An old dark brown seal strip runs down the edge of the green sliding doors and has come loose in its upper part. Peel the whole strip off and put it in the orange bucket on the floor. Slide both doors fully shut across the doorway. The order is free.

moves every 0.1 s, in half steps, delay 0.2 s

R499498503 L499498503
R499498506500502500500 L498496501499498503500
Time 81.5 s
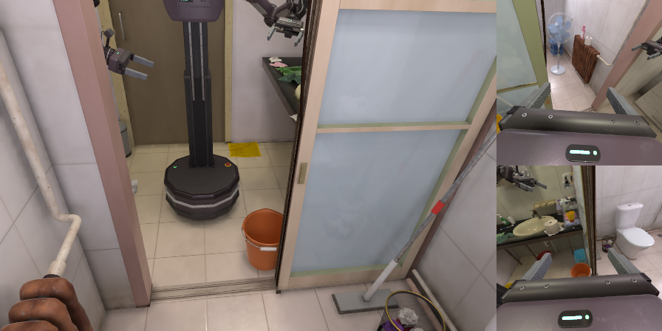C534 R416596542594534507505507400110e339544615 L541578603465540415407492535110e540575728

R499500513501506502492 L496494498499496506500
R497500521501512504500 L496490493497492509500
R497500531502520506484 L495484489496486515500
R495500539503526508500 L493478483495482521500
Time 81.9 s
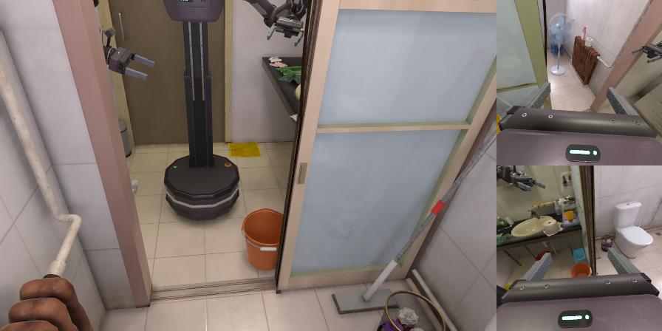C534 R416596544593536503500507400110e334545619 L541577602466538414406488532110e539577727

R493500546501530509487 L491474480492480524500
R494500548502532511500 L493474478492478527500
R495500549502534511492 L494474477493476529500
R498498550502534511500 L496476476493476529500
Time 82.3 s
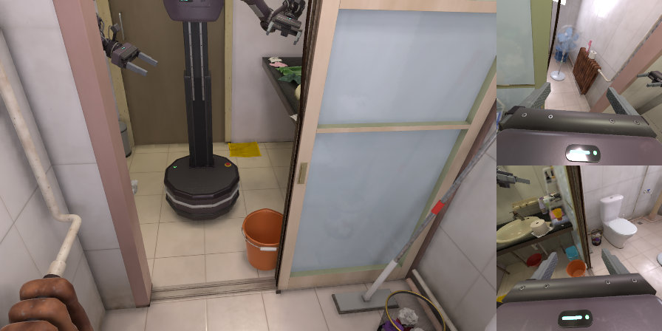C534 R415597553589543483477508403086e321547634 L539572597473528408406472519110e534582726

R498500550502532511491 L496476476492478527500
R495500549502532511500 L497476478492478527500
R493502551502534511492 L497476478492476527500
R494502552502534511500 L495476479492476527500
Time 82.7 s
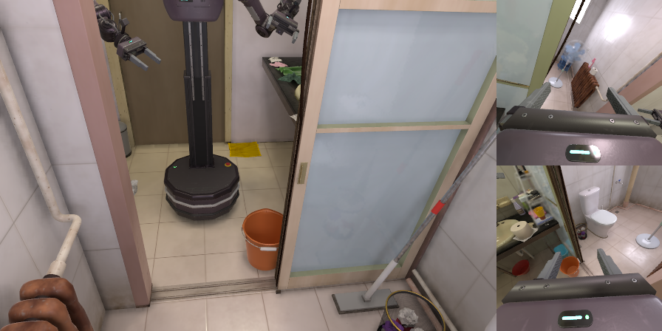C534 R414597564578550462453507412069e313542647 L538567591485518403412453505110e528588722

R494502552502532511492 L494476480492478527500
R493500551502532511500 L495476479492478527500
R493500551502534511494 L497476478493478529500
R491500547502532511500 L495476479493478529500
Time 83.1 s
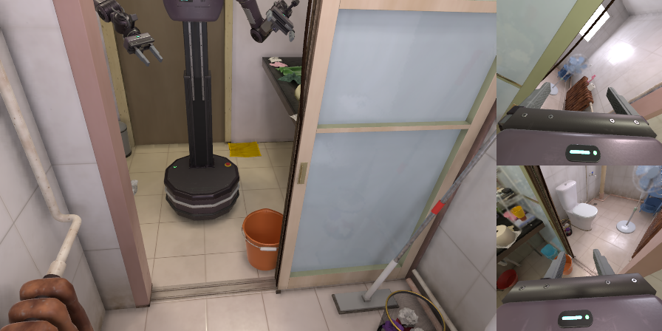C534 R413597575562556445432504427053e310536655 L537562586499511401424435493110e521594717

R492502542503526508500 L497478481492476527500
R494502533502520506500 L497478481492476527500
R496500522501514504500 L497478481494478526500
R497500514 L497478481494478526500e448522448
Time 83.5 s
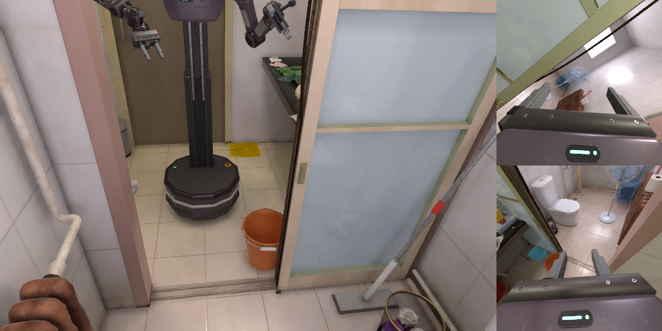C534 R411597584546561435418501443047e309535657 L537557581515507401442420485110e513600709

R500500507501502502497 L497478481492476527500e441520445
R499498503500502500497 L497478481492476527500e447516444
L498478482492478527500
L498478482492478527500
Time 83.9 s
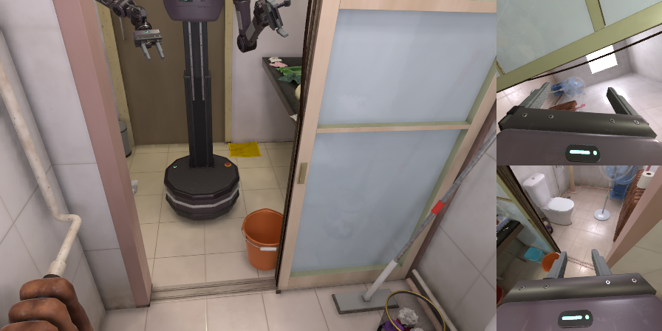C534 R411597585543562434416500446044e309536656 L535553576531507405463409481110e502604698

L500480483493476529500
L500482483493476529500
L500482483493476529500e471488404
L499482484492476527500e462480400
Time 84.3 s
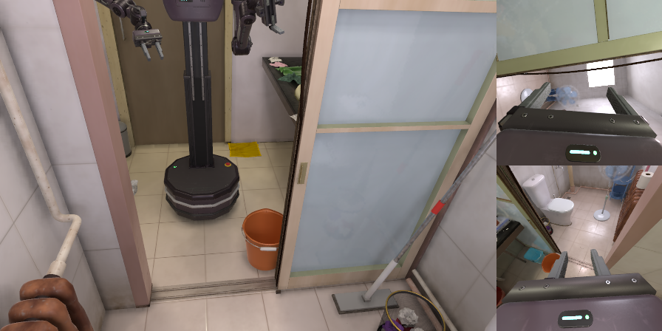C534 R411597585543561434416500446044e309535657 L534548571544510411486403482110e496604681

L499482484492476527495
L499482481489478527500
L499478481484482526489e479474444
L503478479477486523500e495482465
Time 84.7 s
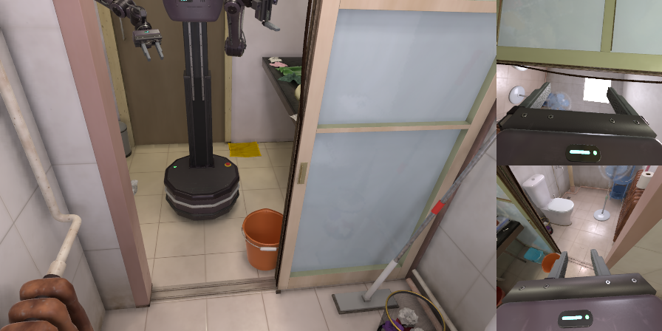C534 R410597585543561434416500446044e309535657 L533544566556514418509401489110e487599662

L506476477473488521482e496488476
L506476474472488519500e495490479
L504474473469488519494e514490478
R501500502 L502474474468490517500e520490477
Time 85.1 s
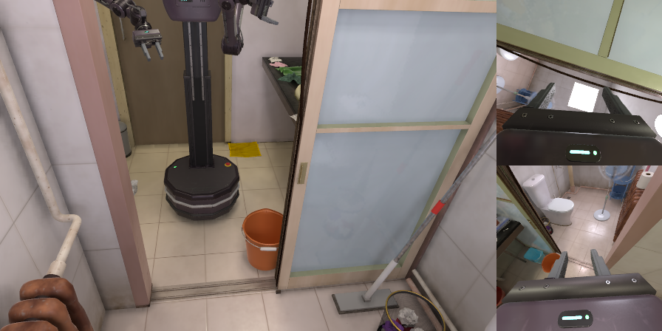C534 R411597585543561434416500446044e309535657 L534539560562509422525404509092e486596656

L504474473470490516493e506488477
L504474473471490517500
L503476476469490519493
L503476476469490519500
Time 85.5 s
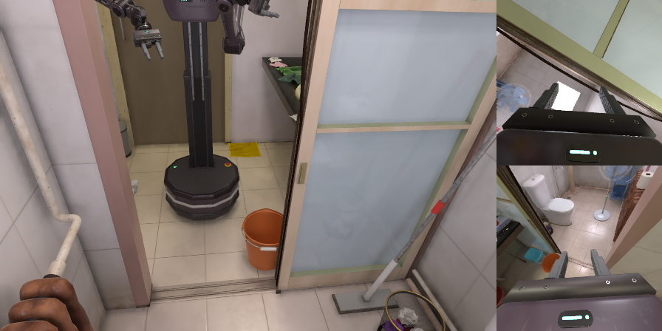C534 R411597585543561434416500446044e309535657 L534534553568500426536413533079e487593650

L502476474471490517493e490476468
L505476475471490517500e501474466
L505476475469490519494e513472462
L505476475469490519500e510468462
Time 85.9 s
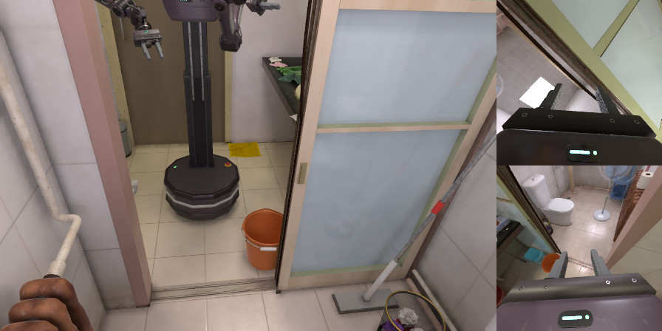C534 R410597585543561434416500446044e309535657 L534529547574493433544429555065e485588644

L505476475471490517493e494466463
L503476476471490517500
L502476477469490519493
L502476477469490519500e490454463
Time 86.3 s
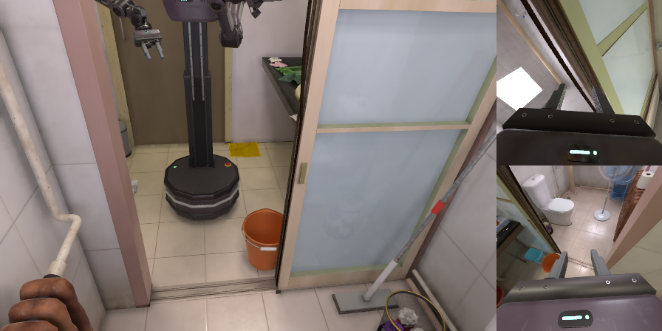C534 R411597585543561434416500446044e309536657 L534524540580489441547450573052e484581636

L503478476471490517494
L506478477471490517500
L503480476469490519495
L502480477472490516500
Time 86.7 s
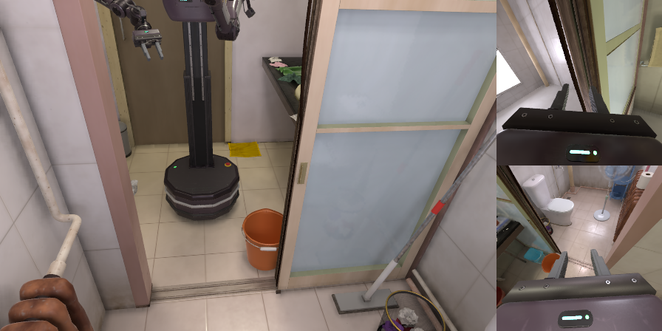C534 R411597585543561434416500446044e309535657 L535519534586488450546475585039e481570628

L502482482476492514500
L501486487481494511500e495450479
L503490493488496508500e502462484
L504494499493498504500
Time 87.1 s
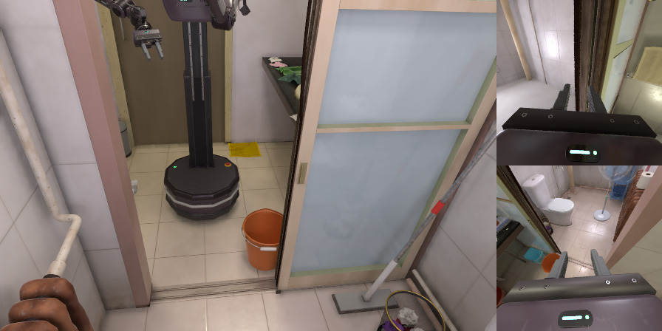C534 R410597585543561434416500446044e309535657 L534515529590489458542496591034e478559623

L505498504497500502497
L503498505
hold
hold
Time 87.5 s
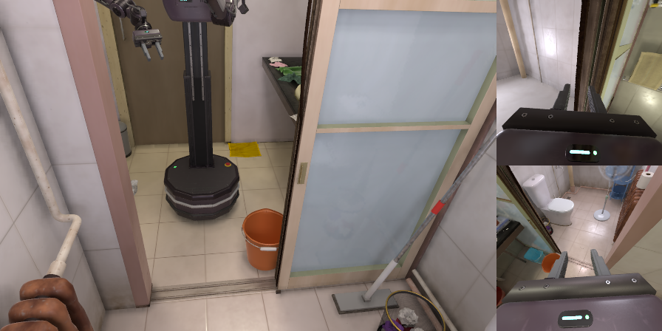C534 R411597585543561434416500446044e309535657 L535515528591489459541500591034e478556622

hold
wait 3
L504498507
R503498505 L507498510
hold
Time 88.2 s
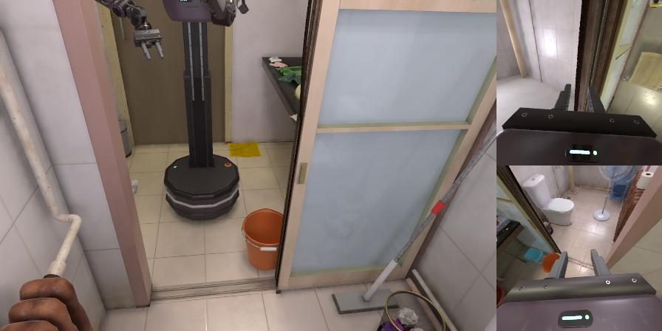C534 R411597585543561434416500446044e309535657 L534515529591489459541500591031e478556622

R503498505
hold
hold
L507490503
L512480499
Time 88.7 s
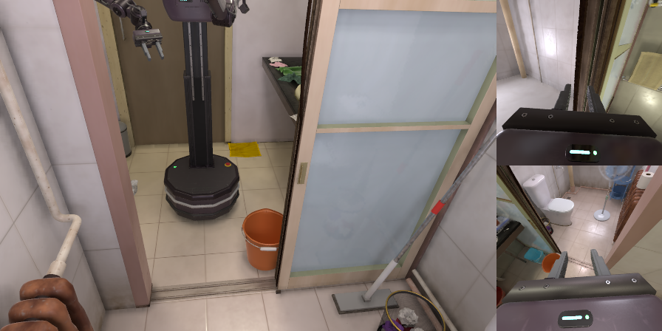C534 R411597585543561434416500446044e309535657 L535515529591489459541500591031e478557622

L519462497499502498500
L525446495
L532434490499502498500
L533428488498504497500
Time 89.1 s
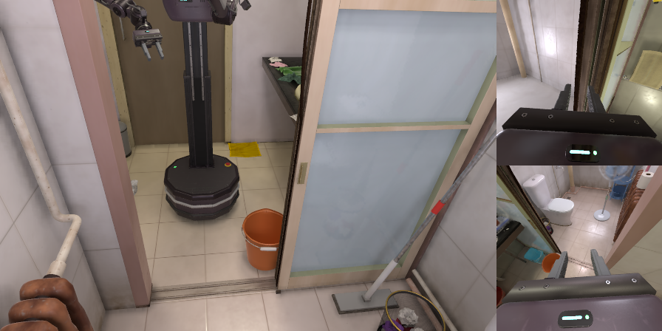C534 R411597585543561434416500446044e309535657 L538509528590488459542500591031e480552620

L535432488
L538444489499502498500
L540456488
L540470488
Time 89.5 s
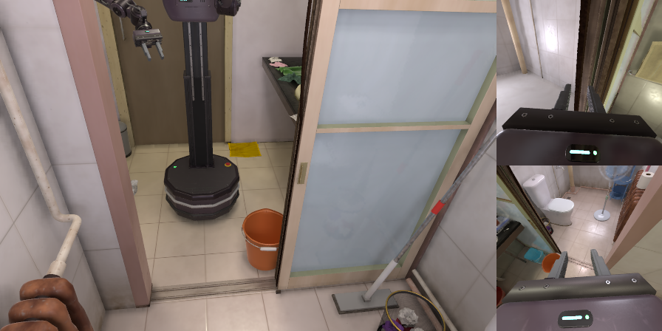C534 R411597585543561434416500446044e309535657 L545494524589486457543500590031e484541617

L535478488500502500500
L530484491
L524490496
L514494500
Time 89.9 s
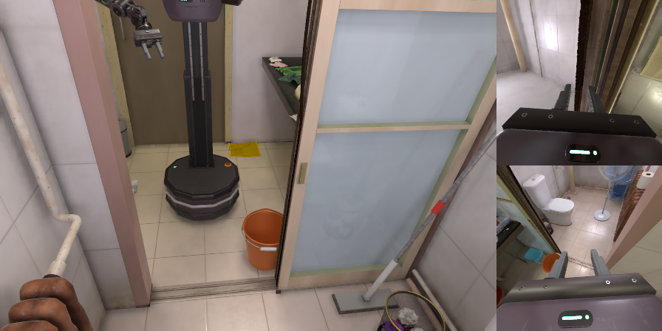C534 R411597585543561434416500446044e309535657 L552488520589486457544500590031e488533615

hold
L503500505
L503500505
hold
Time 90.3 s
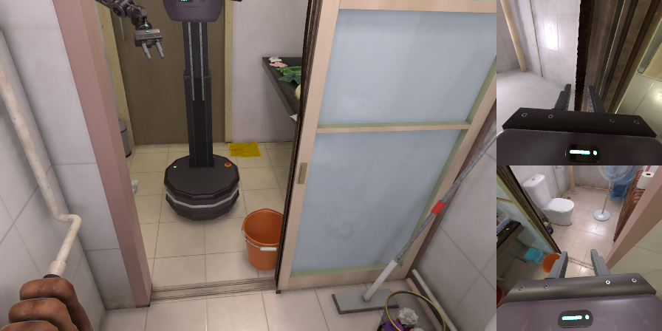C534 R411597585543561434416500446044e309535657 L555487519589486456544500590031e489531615

L504500507500500500469
hold
hold
hold
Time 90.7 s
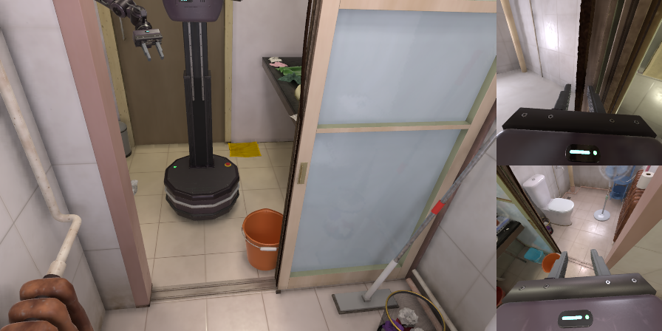C534 R411597585543561434416500446044e309535657 L555487519589486456544500590031e489531615

hold
hold
hold
hold
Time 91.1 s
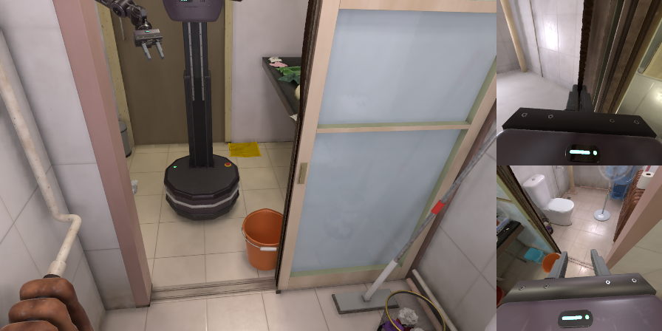C534 R411597585543561434416500446044e309535657 L555487519589486456544500590004e489531615

hold
hold
L500500507
hold
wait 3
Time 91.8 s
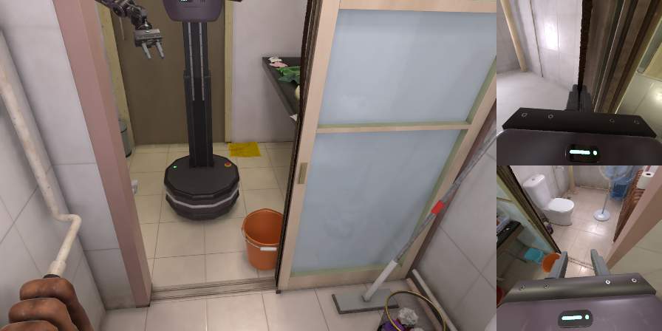C534 R411597585543561434416500446044e309535657 L554487519589486456544500590004e489531615

L497504507502500499500
L487508506504502499500
L472516505507504500500
L459526504511504498500
L446536503517506496500
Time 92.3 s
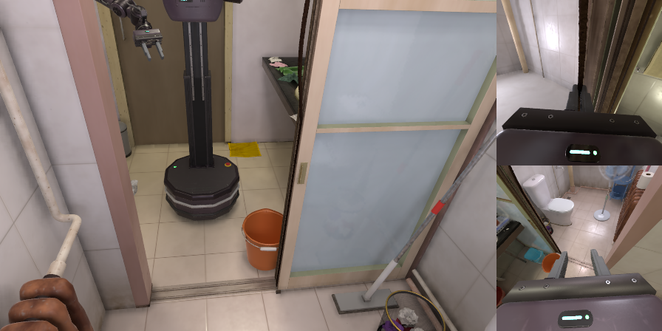C534 R411597586543561434416500446044e309535657 L551488520588486455545497589004e488534616

L440542500519508497500e485538506
L438548498519508497500e488534503
L440544500519506497500e481528508
L435542500519508497500e475528510
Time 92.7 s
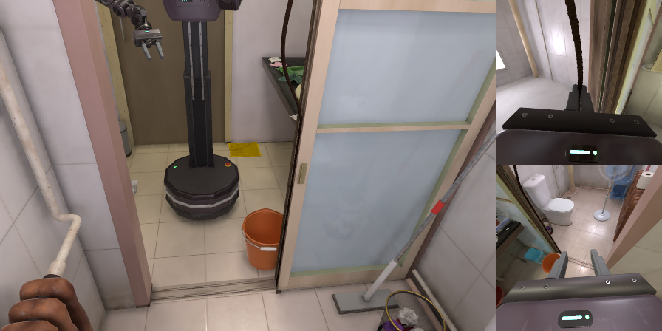C534 R411597586543561434416500446044e309535657 L538495520585489449549485586004e484542617

L433538502518510495500
L430536504519510492500
L428532505521510488500
L430528504521512488500
